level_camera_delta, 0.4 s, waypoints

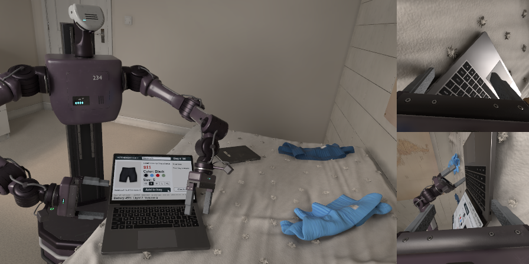R -252 535 740, 97 17 19, -16 99 -3, 110. L 46 569 765, -8 86 -51, -53 -47 -71, 110. Camera 609, 3 36 93, 100 -8 0

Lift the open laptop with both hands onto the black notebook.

R515501504501500496500 L484501496499499503500
